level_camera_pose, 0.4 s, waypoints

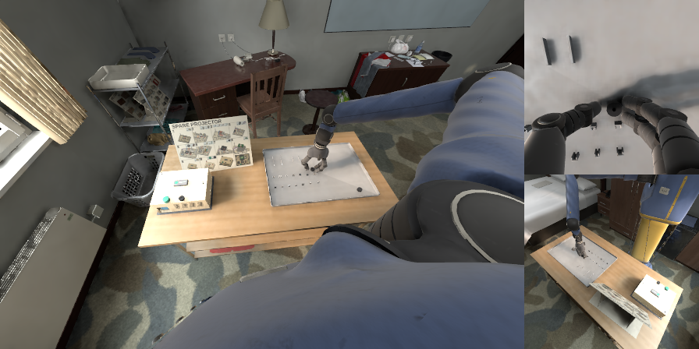R 300 819 665, 0 100 0, 100 0 -3, 33, tips 0 -29 176, 15 27 178, -15 27 178. Base. Head -26 53. Camera 1645, 0 80 60, 100 0 0
R575705416500600500600500497033t500500500i500500500m500500500 B500500500 E500500

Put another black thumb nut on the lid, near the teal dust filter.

R575705416500600500600500497021t500507500i500493500m500492500
